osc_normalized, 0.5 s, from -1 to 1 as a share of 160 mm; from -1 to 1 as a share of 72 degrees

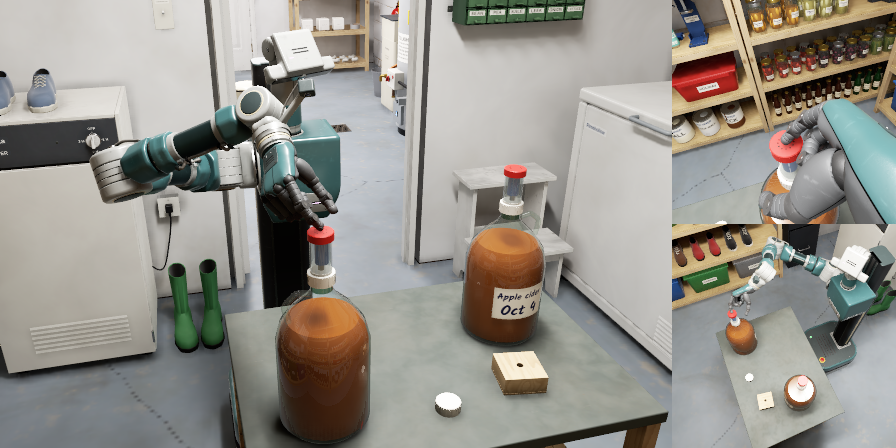R 621 -34 373, 38 58 -72, 85 -52 3, 35, tips 15 12 124, 17 82 125, 6 44 74, -10 40 66, -22 39 60. Base. Camera 1525 -219 792, -88 20 -43, 23 97 -1

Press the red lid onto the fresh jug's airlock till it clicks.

[-0.005, 0.002, -0.050, 0.000, 0.000, 0.000, 0.27, 0.000, 0.000, 0.000, 0.000, 0.000, 0.000, 0.000, 0.000, 0.000, 0.000, 0.000, 0.000, 0.000, 0.000, 0.000, 0.000, 0.000, -0.001]
